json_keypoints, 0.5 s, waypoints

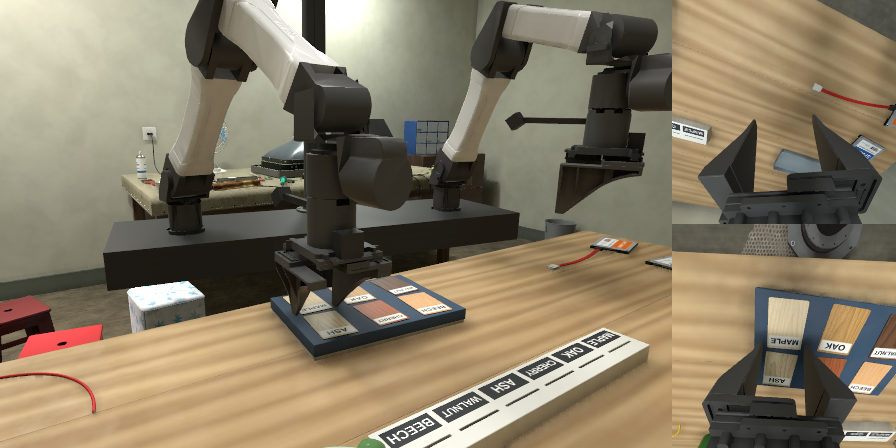R 414 -169 32, 0 0 -100, -10 99 0, 55. L 418 255 136, -2 0 -100, -58 81 1, 75. Camera 907 -347 254, -90 38 -22, 39 92 0
{"right": {"points": [414.3, -168.4, 151.9, 418.0, -205.8, 31.9, 410.1, -131.3, 31.8]}, "left": {"points": [420.3, 255.7, 255.9, 390.2, 293.8, 136.3, 445.3, 216.4, 135.5]}}

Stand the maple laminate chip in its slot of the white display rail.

{"right": {"points": [414.2, -168.6, 151.9, 416.8, -195.4, 31.9, 411.2, -141.9, 31.8]}, "left": {"points": [420.3, 255.6, 255.8, 390.9, 294.1, 136.1, 445.0, 216.0, 135.4]}}
